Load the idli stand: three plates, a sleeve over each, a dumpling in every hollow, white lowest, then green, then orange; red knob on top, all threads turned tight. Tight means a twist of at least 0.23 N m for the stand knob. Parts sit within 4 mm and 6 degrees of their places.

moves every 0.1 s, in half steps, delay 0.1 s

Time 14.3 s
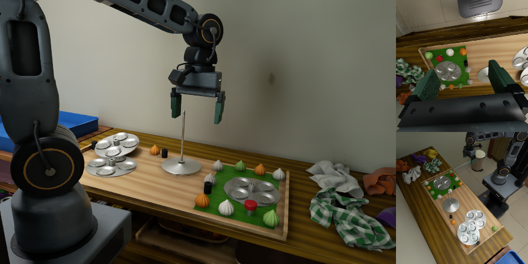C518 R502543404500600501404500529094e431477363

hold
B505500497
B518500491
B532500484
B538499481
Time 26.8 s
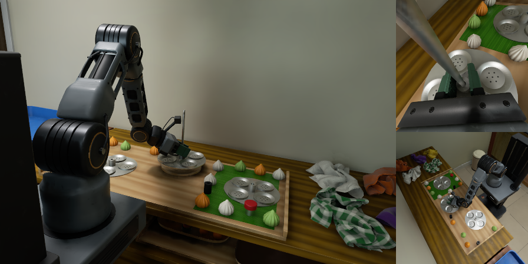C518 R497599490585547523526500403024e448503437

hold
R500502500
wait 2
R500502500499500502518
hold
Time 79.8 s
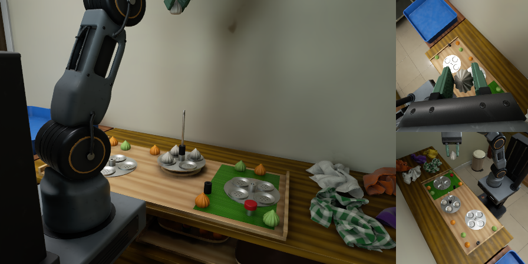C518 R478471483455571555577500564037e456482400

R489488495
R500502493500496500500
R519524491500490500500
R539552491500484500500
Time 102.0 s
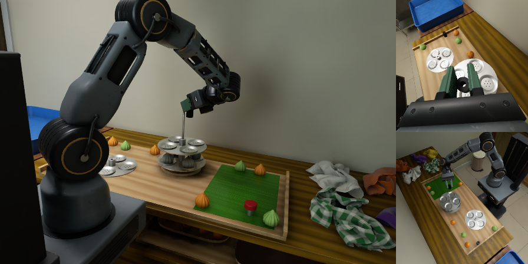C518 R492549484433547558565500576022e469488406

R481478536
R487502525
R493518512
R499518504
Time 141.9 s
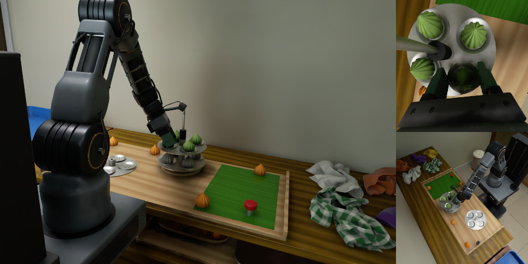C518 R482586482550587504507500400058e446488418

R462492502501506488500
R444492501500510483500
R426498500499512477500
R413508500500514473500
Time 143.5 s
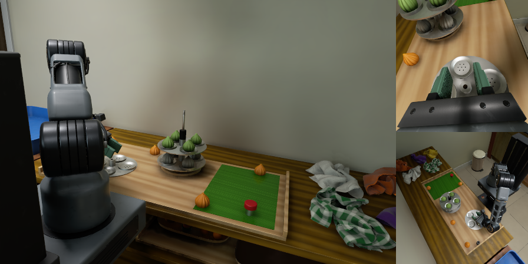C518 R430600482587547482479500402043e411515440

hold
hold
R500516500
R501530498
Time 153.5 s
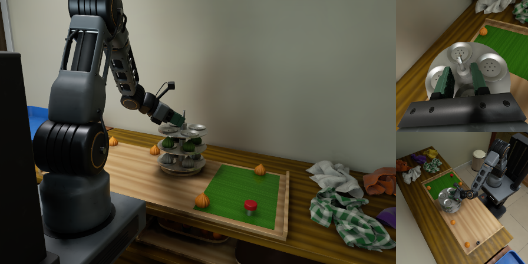C518 R485567488583547529533500406034e440484413

R398490531500502503500
R397506539499502502500
R396520543
R399528543
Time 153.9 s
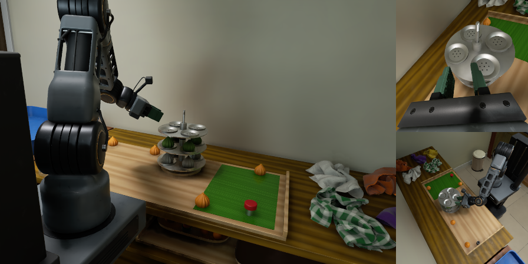C518 R463566494583549528532500405034e431488418

R404536543
R402542545
R405544545500502500500
R406544543
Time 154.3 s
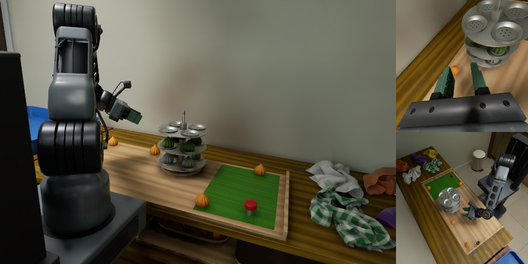C518 R445572502583549527531500405034e424495427

R406544543500500503500
R406544543
R406546543
R406546543500500500500
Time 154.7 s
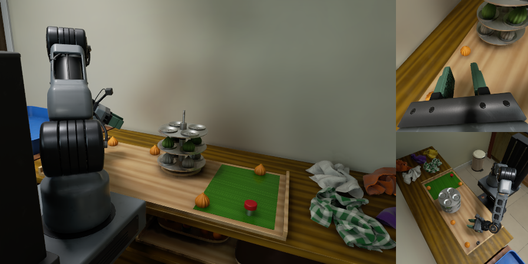C518 R425582512583549526530500405034e412509436

R408544541
R412544539
R428546534
R445546527
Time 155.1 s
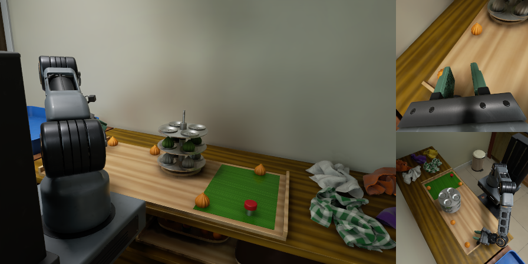C518 R405591520583550526530500405034e402528442

R470536518
R488526509
hold
R500504500
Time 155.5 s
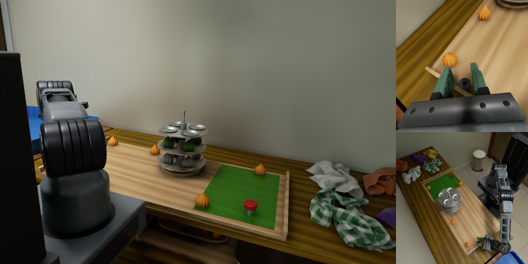C518 R397599524583550526530500405034e398544444

hold
hold
R500512500
R498522499
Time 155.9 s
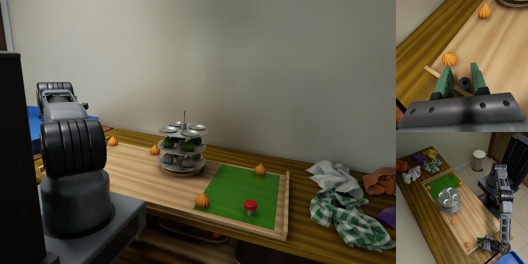C518 R397600524583550526530500405034e397545445

R498526499499502502500
R501520498
R503512500500500500500
hold
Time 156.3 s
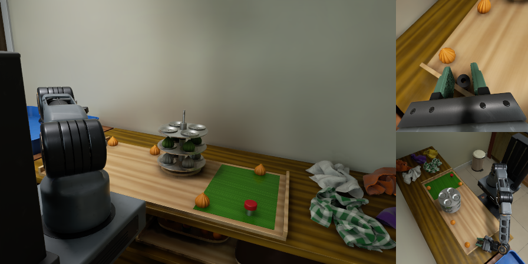C518 R397604524583550525530500404034e397548445

hold
hold
R500500500500500500466
hold
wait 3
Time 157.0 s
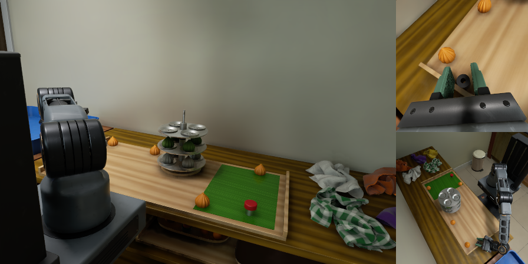C518 R397605524583550526530500405031e397548445

hold
hold
hold
R500494500
R501484498
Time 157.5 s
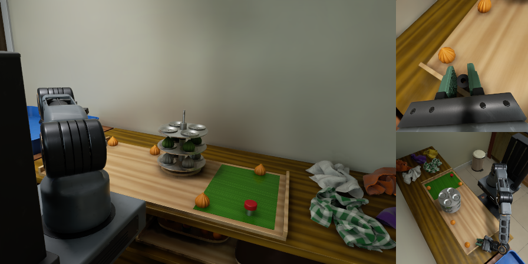C518 R397605524583550526530500405023e397548445

R511468495
R527450490
R551440485
R572438476
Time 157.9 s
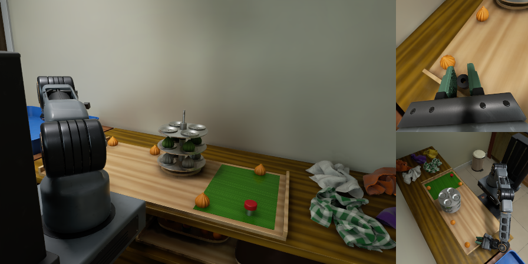C518 R401597523583550526530500405023e399540444

R587440470500500500500
R591442467500498500500
R591442467
R591444467
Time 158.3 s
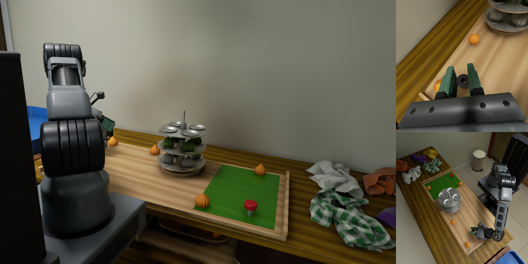C518 R419584517582550527531500405023e408517440

R592444469
R594444467
R592444469
R591444467500498500500
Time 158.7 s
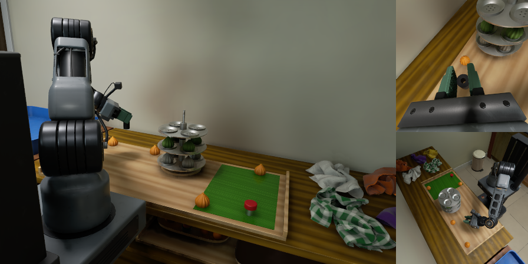C518 R441571509582550527531500405023e422498430

R591444467
R592442469
R592444469498500499500
R592444469
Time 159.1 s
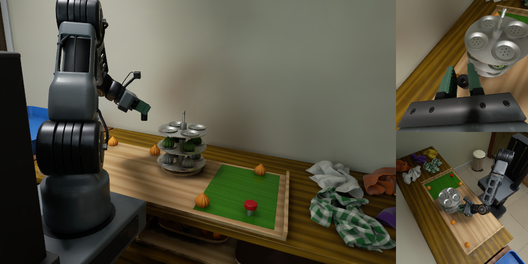C518 R458561503582550528532500405023e430490422

R591444467
R592444469500500500500
R591446467
R590448469500498500500
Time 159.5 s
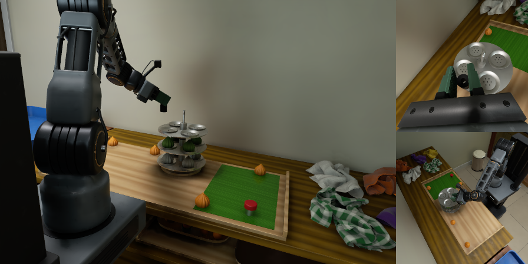C518 R478549496582550528533500406023e438483410

R580460472
R564478477
R543496485
R523510492
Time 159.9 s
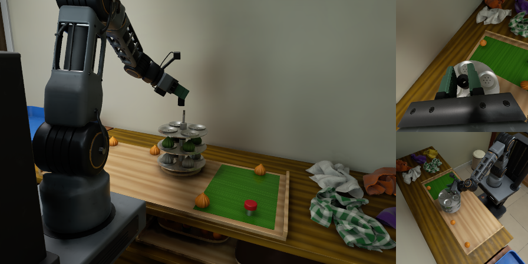C518 R493542490581550529534500406023e442480402

R510514497
R503510500
hold
hold
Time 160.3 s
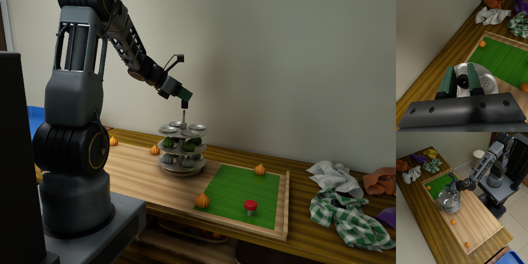C518 R495545490582550529534500406023e443480402

hold
R500502500
R498506499
R497510500
R499512502
R500512500
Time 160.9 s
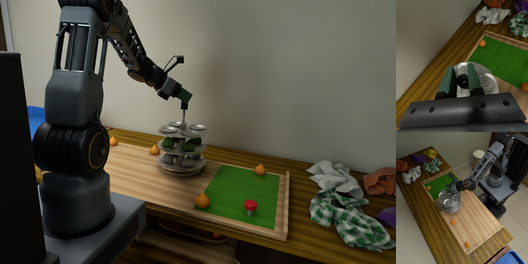C518 R495546490582550529534500406023e443480402

R501512498
R500510500
R500510500
R500508500
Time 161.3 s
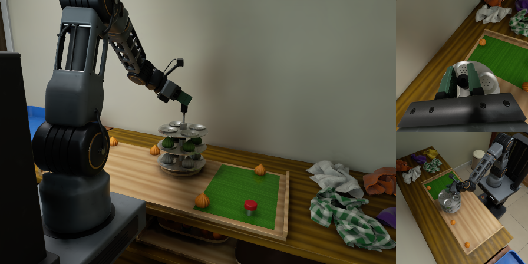C518 R495548490582550529534500406023e443481403

R500504500
hold
hold
R500508500
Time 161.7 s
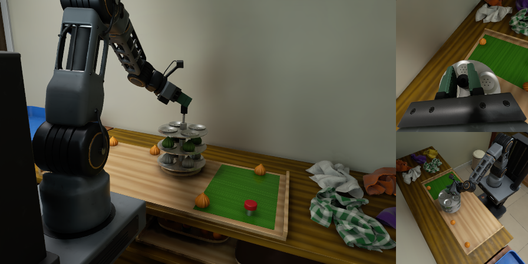C518 R495549490582550529534500406023e443481404

R500516500
R500524500
R500528500
R500532500
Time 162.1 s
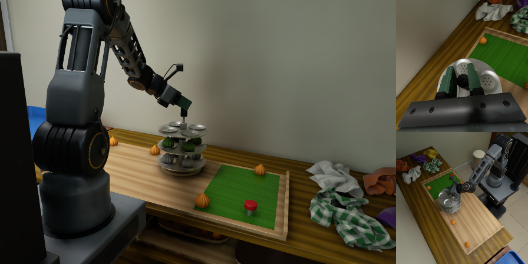C518 R495553490582550529534500406023e443482405

R500528500
R500520500
R500512500
R500506500
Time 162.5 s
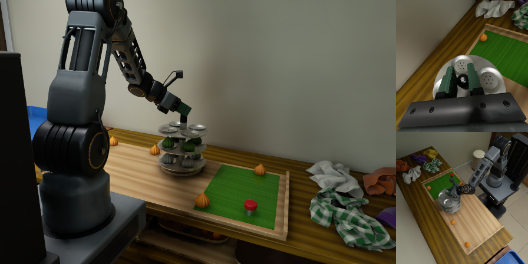C518 R495558490582550529533500406023e444483409

hold
hold
hold
R500500500500500500519
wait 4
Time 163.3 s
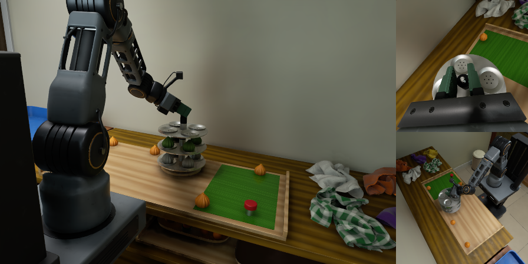C518 R495559490582550529534500406023e444483409

hold
hold
hold
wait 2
R509494502500500500515
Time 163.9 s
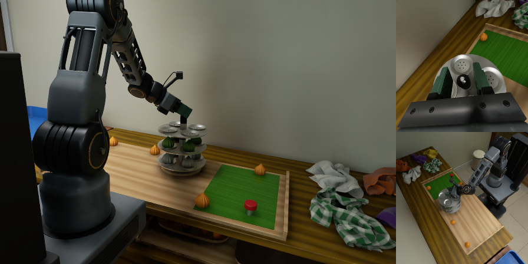C518 R495559490582550529534500406042e444483409

R520488503499500502500
R539480501499502504500
R554474497499502504500
R567482483499502504500
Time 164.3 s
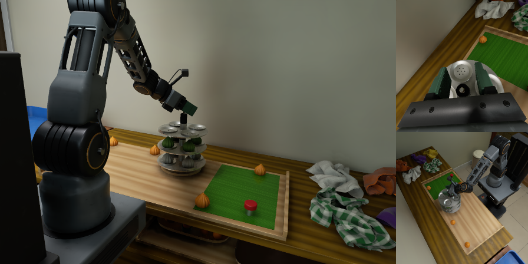C518 R502555490581552528533500405057e446483408

R576498471499504504500
R583524479498506503500
R584546497498508503500
R588556512498510506500
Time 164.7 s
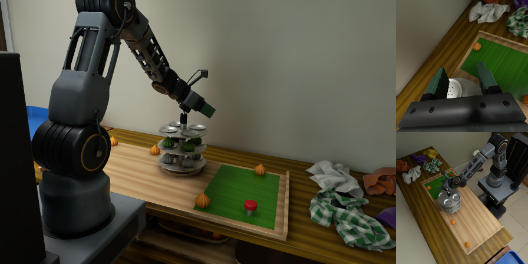C518 R517557486580554525530500405057e450483408

R590554516500510507500
R591554512500510507500
R590558506497510508500
R586564498497512508500
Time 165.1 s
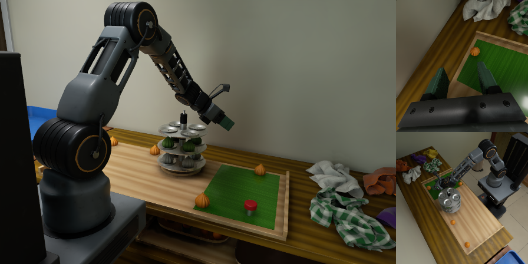C518 R536569489579559518522500403057e461491418

R582568493498512509500
R583568489500510510500
R587564490499510512500
R587560490499510512500
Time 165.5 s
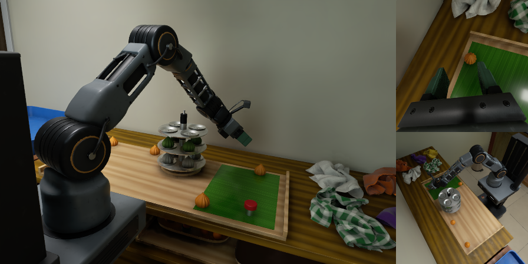C518 R557585487575565510513500401057e476505427

R582558490499510512500
R566554491498508509500
R549550494498504506500
R526538499500502503500
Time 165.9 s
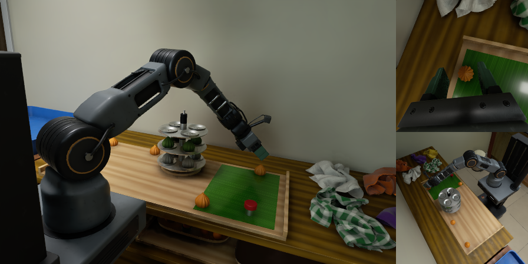C518 R570595485571570506508500400057e485515429

R509526502
R502512501
hold
hold
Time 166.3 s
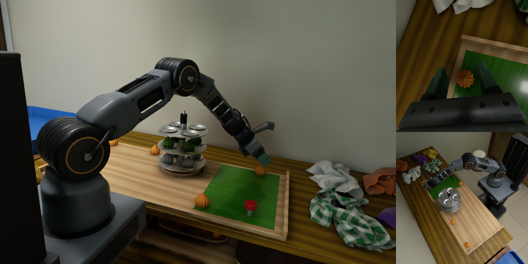C518 R573600485570571505508500400057e488521430

hold
hold
R500516500
R500530500
R502540501
